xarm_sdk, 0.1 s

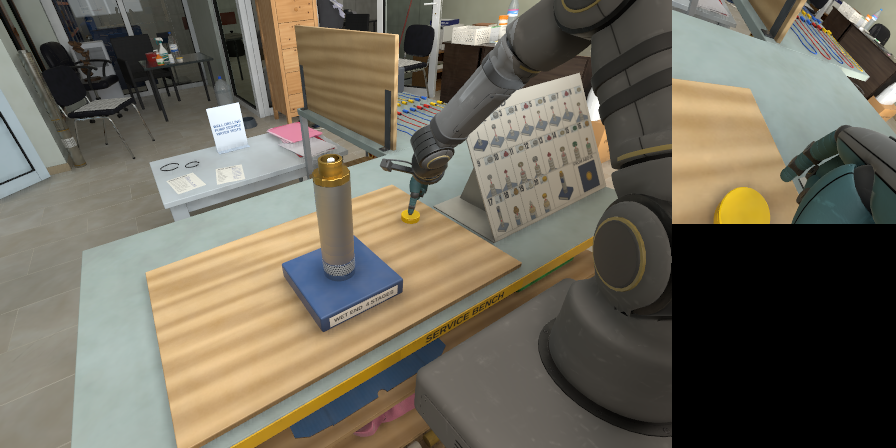R 537 -125 841, 14 11 -98, 60 -80 0, 38, tips 13 5 104, 13 74 106, 5 36 62. Base. Camera -7 364 1273, 74 -38 -56, -50 -86 -7
arm.set_servo_cartesian([536.8, -124.8, 840.8, -179.9, -10.1, 36.8])
arm.set_gripper_position(396)
arm.move_thumb(12.9, 4.9, 104.3)
arm.move_index(12.5, 73.8, 105.5)
arm.move_middle(5.5, 36.3, 62.0)
base.move(0.0, 0.0, 0.0)

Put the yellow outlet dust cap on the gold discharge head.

arm.set_servo_cartesian([542.8, -122.5, 814.5, -180.0, -10.2, 36.9])
arm.set_gripper_position(397)
arm.move_thumb(12.9, 5.0, 104.3)
arm.move_index(12.6, 74.0, 105.5)
arm.move_middle(5.5, 36.2, 61.8)
